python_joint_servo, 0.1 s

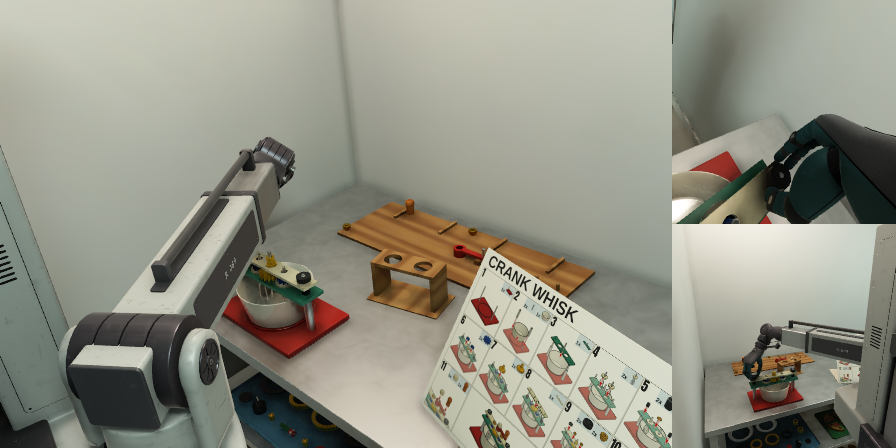R joints -46 91 110 36 -83 -79, 381 515 1009, 0 0 -100, -55 84 0, 30, tips 15 25 122, 24 70 123, 7 70 123, -8 31 78, -18 32 70. Torso joints 696. Base. Camera -40 -710 1701, 42 78 -47, 84 -52 -11
arm.servo_j([-0.811, 1.594, 0.110, 0.636, -1.451, -1.374])
arm.gripper.move(0.030)
arm.move_thumb(0.015, 0.025, 0.122)
arm.move_index(0.024, 0.070, 0.123)
arm.move_middle(0.007, 0.070, 0.123)
arm.move_ring(-0.008, 0.031, 0.078)
arm.move_little(-0.018, 0.032, 0.070)
torso.move(0.696)
base.move(0.000, 0.000, 0.000)

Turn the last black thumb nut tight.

arm.servo_j([-0.811, 1.593, 0.110, 0.635, -1.448, -1.369])
arm.gripper.move(0.029)
arm.move_thumb(0.015, 0.027, 0.122)
arm.move_index(0.024, 0.069, 0.123)
arm.move_middle(0.007, 0.069, 0.123)
arm.move_ring(-0.008, 0.031, 0.077)
arm.move_little(-0.018, 0.032, 0.071)
